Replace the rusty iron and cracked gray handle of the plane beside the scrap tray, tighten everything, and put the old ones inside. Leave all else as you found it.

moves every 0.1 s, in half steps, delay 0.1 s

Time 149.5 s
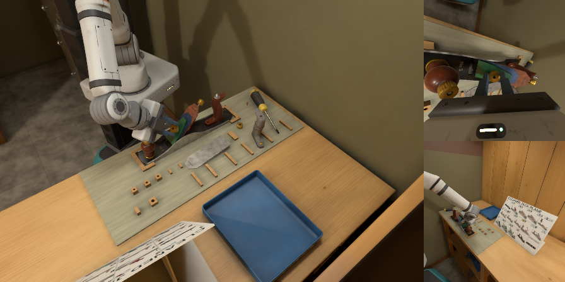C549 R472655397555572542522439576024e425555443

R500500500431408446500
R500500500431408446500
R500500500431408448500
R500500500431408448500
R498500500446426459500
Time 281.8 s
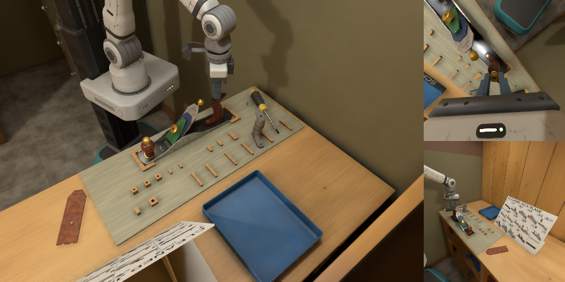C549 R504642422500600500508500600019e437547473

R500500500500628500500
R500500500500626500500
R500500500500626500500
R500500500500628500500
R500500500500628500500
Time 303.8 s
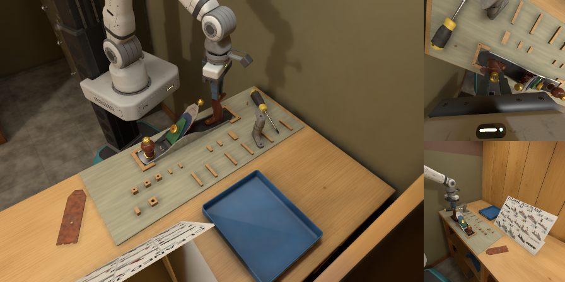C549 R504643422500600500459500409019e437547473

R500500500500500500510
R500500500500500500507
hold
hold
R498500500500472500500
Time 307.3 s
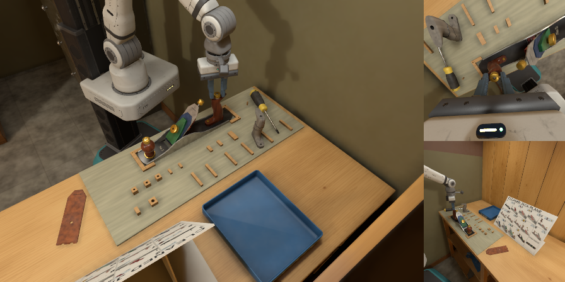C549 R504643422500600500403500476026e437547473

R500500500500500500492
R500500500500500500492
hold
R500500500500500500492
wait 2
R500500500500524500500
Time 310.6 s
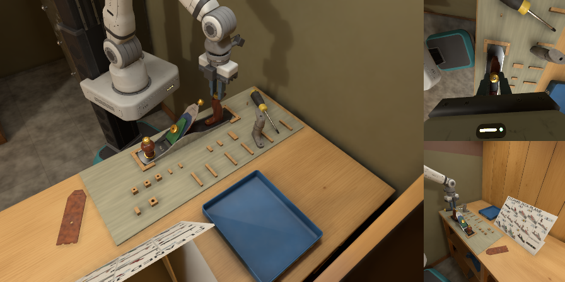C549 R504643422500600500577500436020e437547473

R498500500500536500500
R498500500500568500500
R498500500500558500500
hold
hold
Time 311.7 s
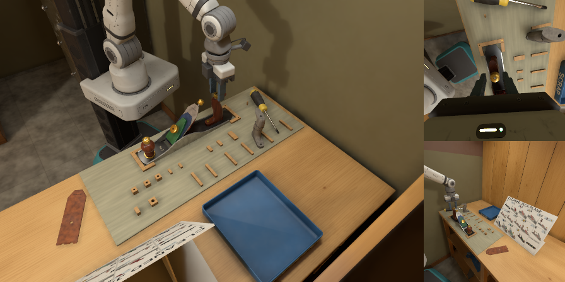C549 R504643422500600500552500414041e437547473

hold
R500488500
R500466500500498500500
R515458511496476500500
R541476532492440499500
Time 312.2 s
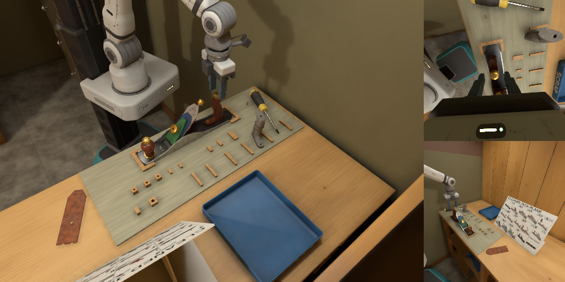C549 R504639422500600500553500415044e436547474

R567508550488416499500
R578538561486414501500
R582558563486420501500
R582566565486422503500
R580568561486424505500
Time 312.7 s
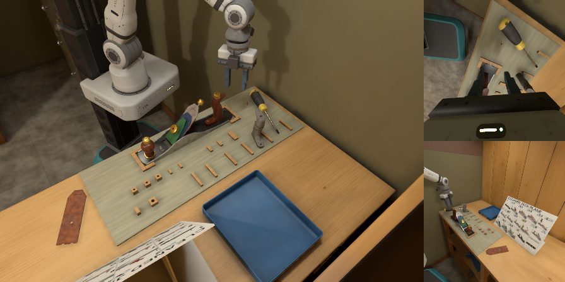C549 R522646436503599489595494469044e442548476

R580568561486424505500
R571560554488430505500
R556546543488442505500
R537528529492462505500
R517512514496482502500
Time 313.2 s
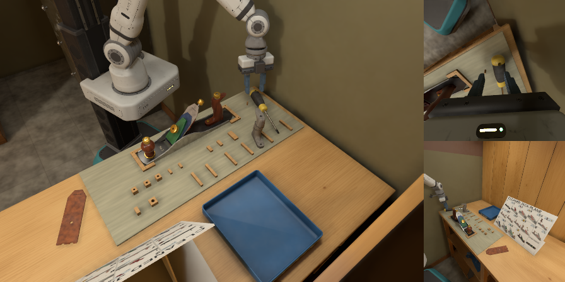C549 R539660449506598481596500528044e458554479

hold
hold
hold
R504518496
R507536491
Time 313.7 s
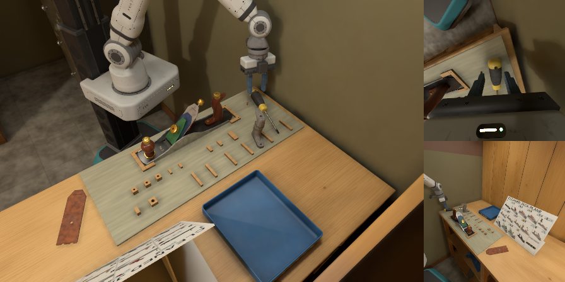C549 R540661450506598480595501532044e460555479

R507544489500502500500
R505534491
R500520496
hold
hold
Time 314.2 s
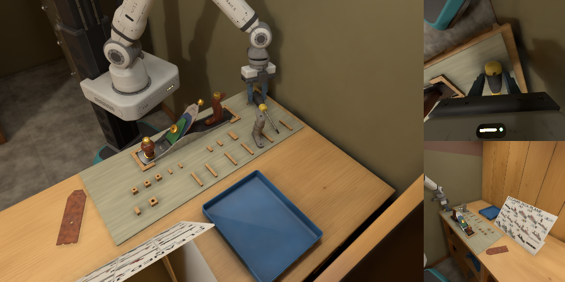C549 R542669448506598480595501531044e465558477

hold
R500498500500500500460
R500498500500500500460
R500500500500500500460
hold
R500500500500500500465
hold
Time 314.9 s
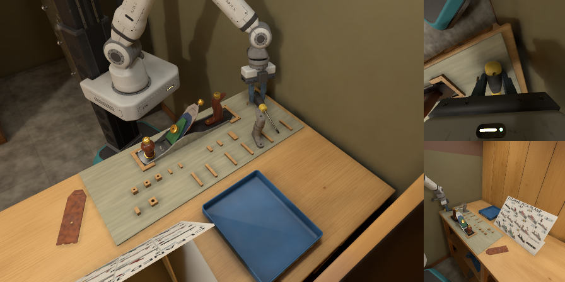C549 R542669448506598480595500531033e465557477

R500486500
R498464502502498500500
R483440508509496505500
R457424518519490514500
R430422529528486519500
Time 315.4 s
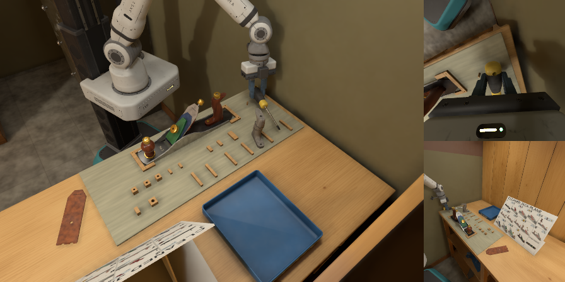C549 R540663448505598483595501533033e462555478

R409428537530484521500
R395436542530486519500
R391442542530486519500
R387446543532486517500
R387450543532486517500
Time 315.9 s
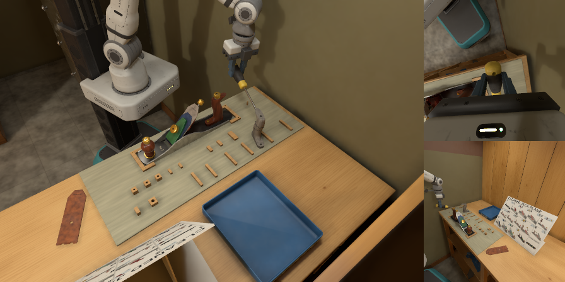C549 R518645457490599507589506545032e445548480

R384456543534486517500
R381464541536486519500
R402482527534486517500
R442510505529488513500
R477524492521492508500
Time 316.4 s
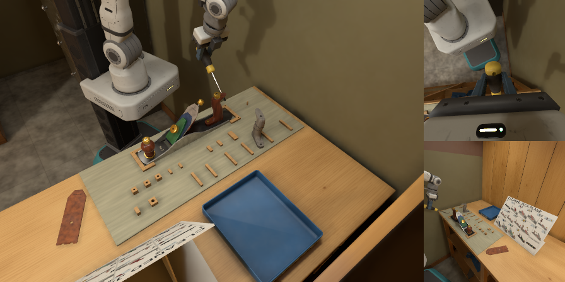C549 R490636467474591533582502557032e429544483

R493518493511496505500
hold
hold
hold
R502504496500500500506
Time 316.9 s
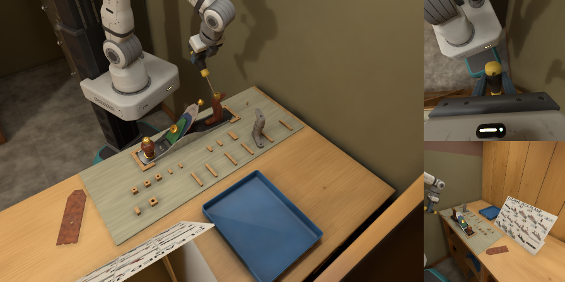C549 R487639466470586540580500560032e433545481

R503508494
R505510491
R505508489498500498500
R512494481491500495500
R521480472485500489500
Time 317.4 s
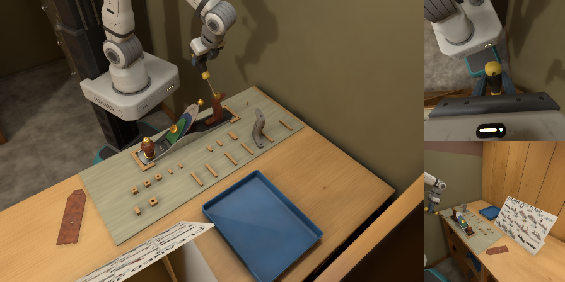C549 R488641465470586540580500560033e434546480

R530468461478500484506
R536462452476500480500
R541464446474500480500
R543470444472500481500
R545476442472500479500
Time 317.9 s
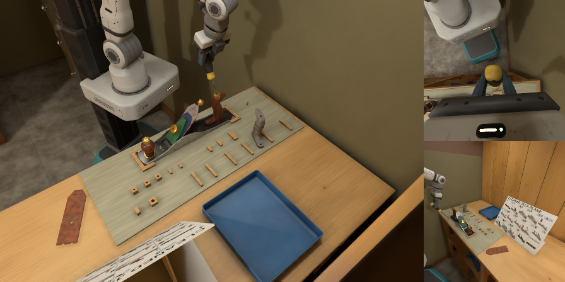C549 R495633455481595525580500560032e431545481

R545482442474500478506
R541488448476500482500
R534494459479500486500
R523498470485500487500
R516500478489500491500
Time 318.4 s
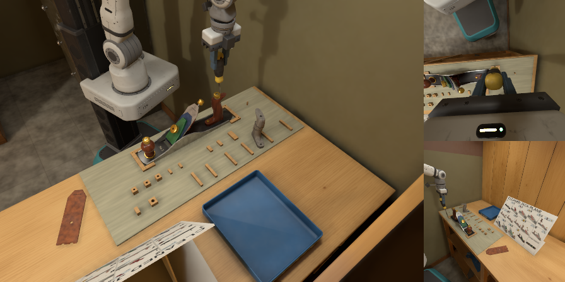C549 R506629442496600505580501560032e430545481

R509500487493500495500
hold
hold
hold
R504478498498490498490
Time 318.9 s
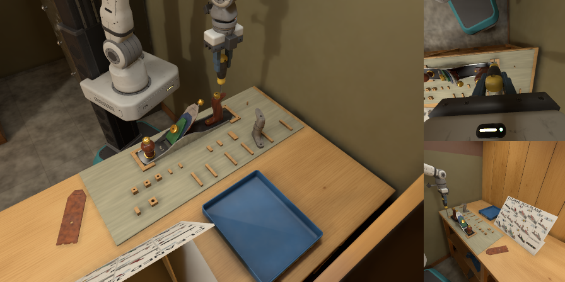C549 R508629439499600500580500560032e430545481

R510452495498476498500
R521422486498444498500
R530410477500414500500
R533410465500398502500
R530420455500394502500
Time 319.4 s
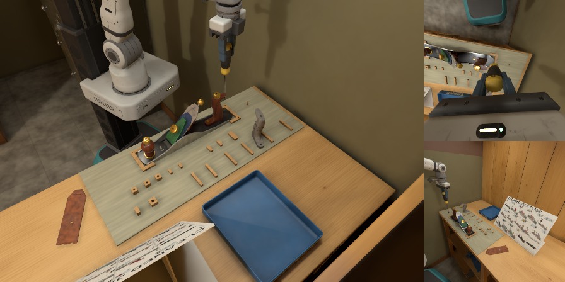C549 R512615436501600499553500585031e431545481

R521440442500392502500
R511466429500390500500
R495502422500390500500
R479530424498390500500
R464556433498392500500
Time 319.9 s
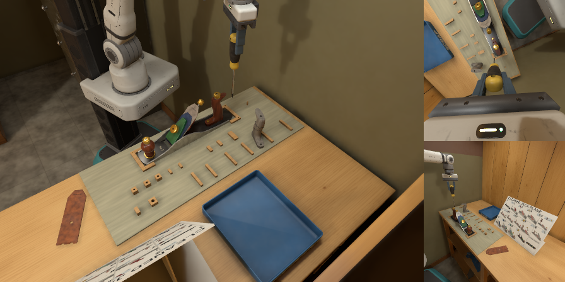C549 R516603421500600501462499592031e440548473

R455570446498392500500
R443570471500398500500
R439560496500410500500
R447536517498440500500
R462518528498470500500
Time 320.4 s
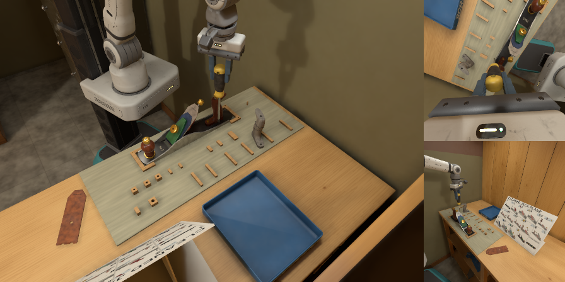C549 R504619410500600501404500527031e436547471

R475506532
R479502530
R486500517
hold
R500500500
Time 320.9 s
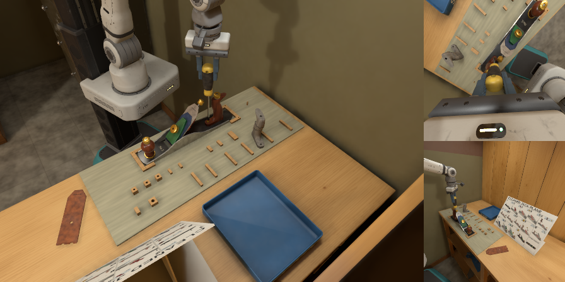C549 R497622417500600500401500514031e429545477

hold
hold
R500502502500498500500
R500506504500496500500
R500506504
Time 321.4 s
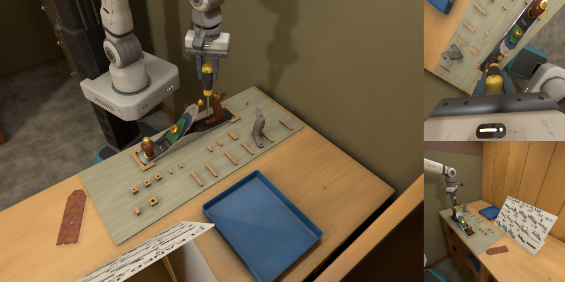C549 R497622417500600500401500514031e429545477

R500506502
hold
R500502496
R499502494
R499502494
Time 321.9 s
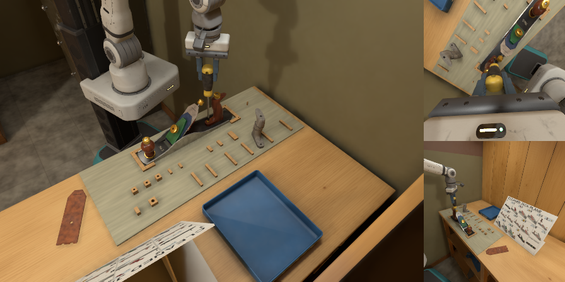C549 R497623417500600500401500513031e429545477

R499502494
R499502492
R499502490
hold
R500502500496508502500
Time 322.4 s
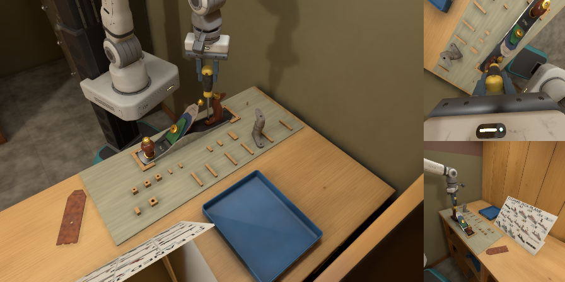C549 R497623416500600502401500513031e430545476

R501504506496514502500
hold
R500502504498504500500
hold
R500500500
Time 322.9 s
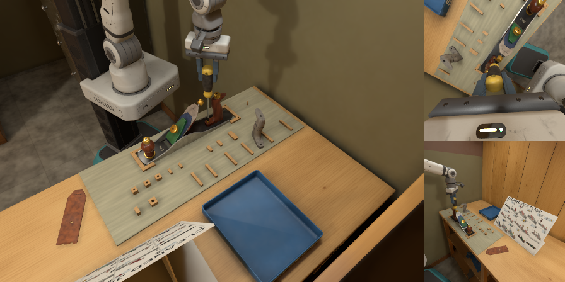C549 R497624417500600500402500519031e430545477

R500500500500508500500
R500502498500546500500
R500502498500588500500
R500502498500612500500
R500502498500618500500
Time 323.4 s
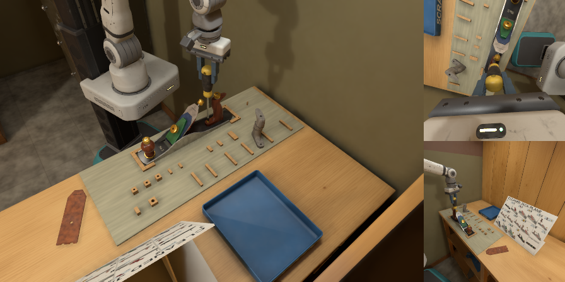C549 R497624417500600500417499556031e430545477

R500502500500618500500
R500502500500618500500
R500502500500618500500
R500502500500618500500
R500502498500618500500
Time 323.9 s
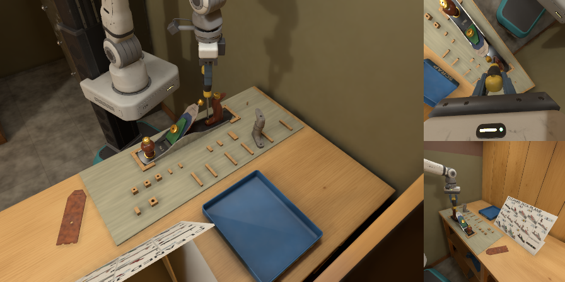C549 R497624417500600500507500600031e430545477

R500502498500618500500
R500502500500618500500
R500502500500618500500
R500502500500618500500
R500502500500618500500
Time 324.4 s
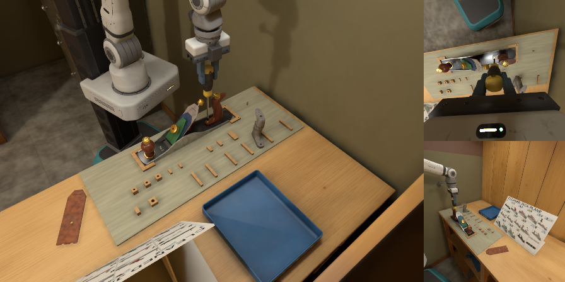C549 R497624417500600500589500545031e430545477

R500502500500618500500
R498502500500618500500
R498502500500618500500
R500502500500618500500
R500502500500618500500
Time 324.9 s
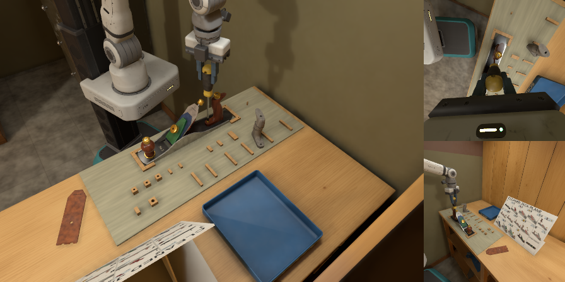C549 R497624417500600500584500445031e430545477

R500502500500616500500
R500502500500616500500
R500502500500618500500
R500502500500618500500
R500500500500610500500
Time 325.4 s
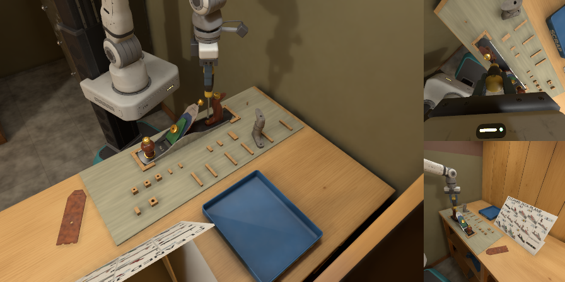C549 R497624417499600501496501400031e430545476

R500492500500564500500
R500484500500508500500
R500484500498444500500
R500490500498400500500
R500498500500378500500
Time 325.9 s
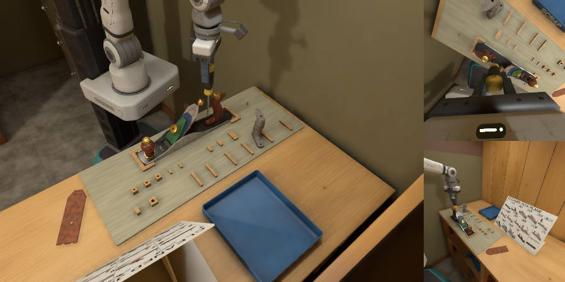C549 R497622417499600500483500402031e430545477

R498500500502374500500
R498500498502372500500
R500500498500372500500
R502500498500374500500
R502502500500374500500
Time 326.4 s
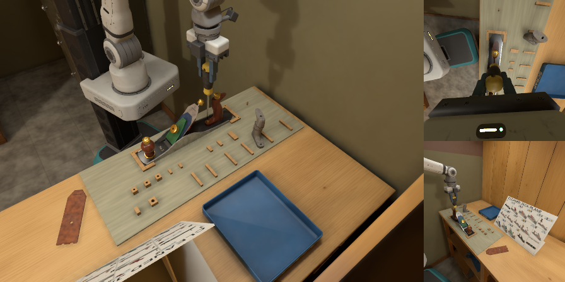C549 R497622416500600500581500441031e430545477

R502502500500372500500
R500502500500372500500
R502502500500374500500
R502504500500374500500
R502504502500372500500
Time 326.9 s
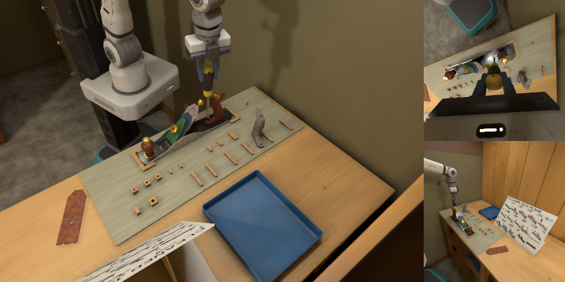C549 R497622416500600500588500547031e430545477

R502506502500380500500
R502508500500422500500
R502510500
R500512500
R498512500500500500500
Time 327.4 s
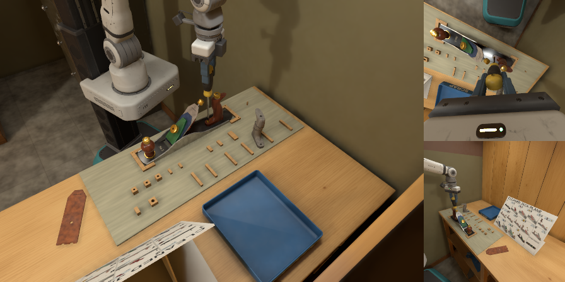C549 R497622416500600500539500592031e430545476

R496512500
R494512503
R494512503
R492512503
R492512503
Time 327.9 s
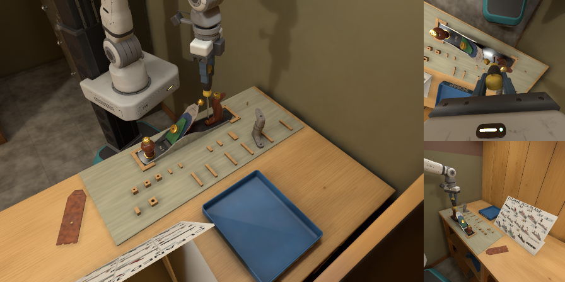C549 R497622417501600499538500592031e429545477

hold
R500512500503510506500
R506514497503516506500
R506514497
R502514498500506502500
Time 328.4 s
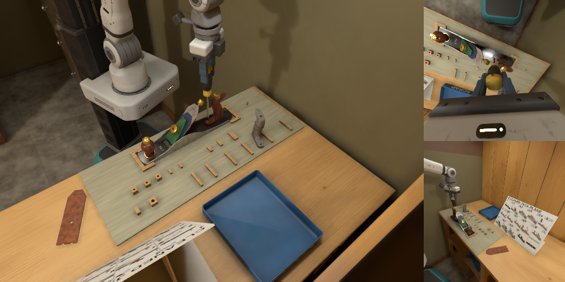C549 R497622417500600500544500590031e429545477

hold
hold
R500504500500494500500
R500496500500486500500
R504490500500488500500
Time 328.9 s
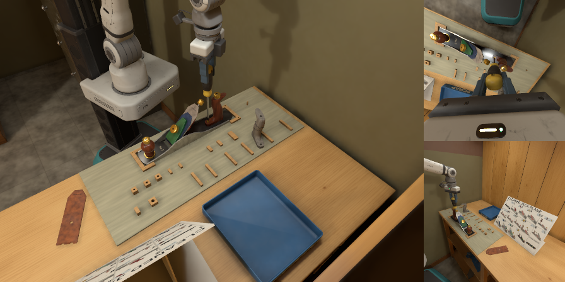C549 R497622417500600500542500591031e430545477

R506488497
R506492497
hold
hold
hold
R496504502
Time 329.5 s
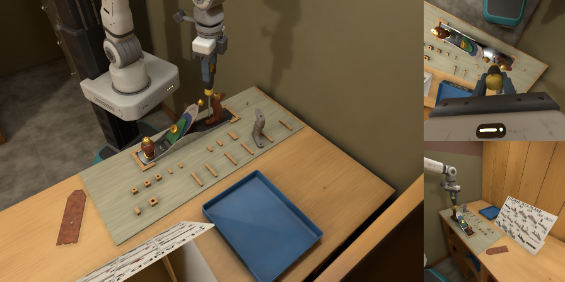C549 R498621416500600500538500592031e430545476

R494510503
R496510502
R498508500
hold
R496502502
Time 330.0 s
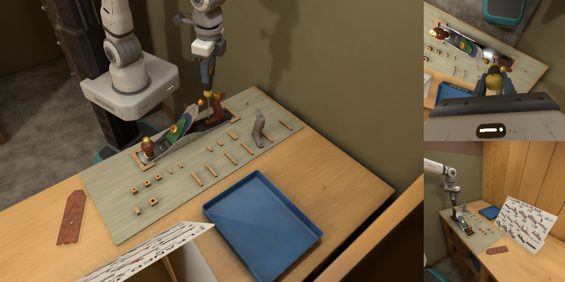C549 R497622417500600500538500592031e430545477

R494502503
R494502503
R492502503
R492502503
R492502503
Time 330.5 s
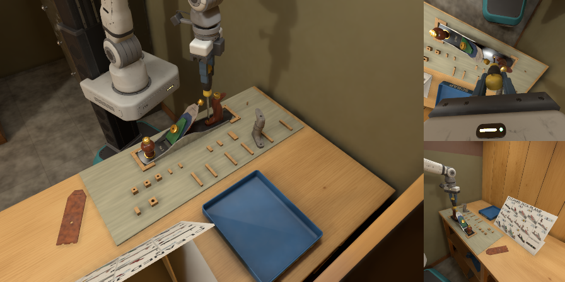C549 R497622417502600500538500592031e428545478

R494502503502502504500
R502504500500508502500
R508504497500514502500
hold
hold
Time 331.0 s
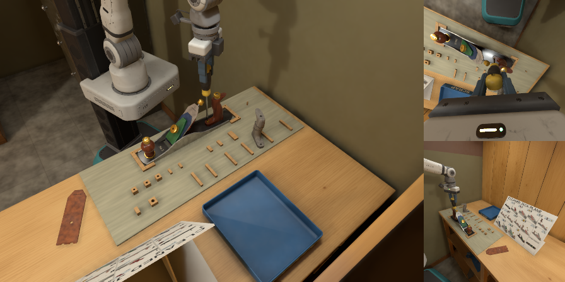C549 R496622417500600500543500590031e429545477

R502506500500502498500
hold
hold
R502500498500492500500
R504494498500484498500
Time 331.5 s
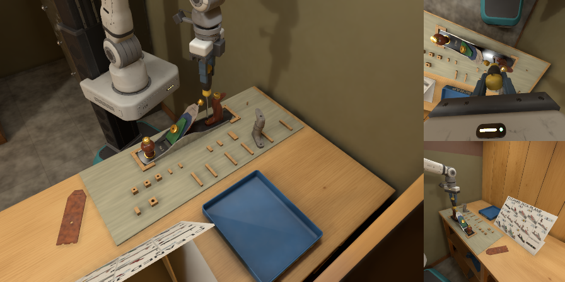C549 R496622417499600500545500589031e430545477

R506490497
R508488497
hold
hold
R500498500
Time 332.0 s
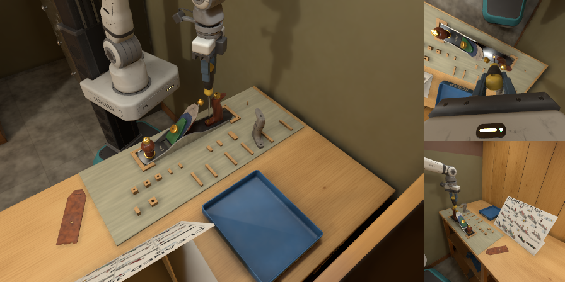C549 R498621416500600500539500592031e430545477

hold
hold
hold
R498504502
R496510502
R496510502
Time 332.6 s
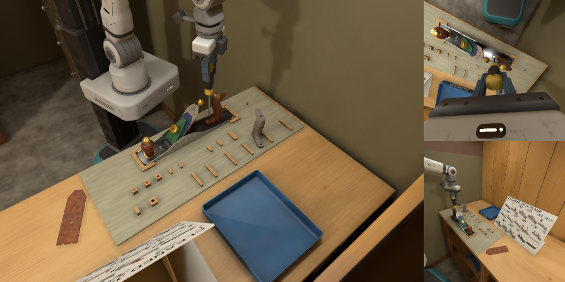C549 R498621416500600500539500592031e430545477

R496508500
hold
R496502500
R494502503500500502500
R492502503
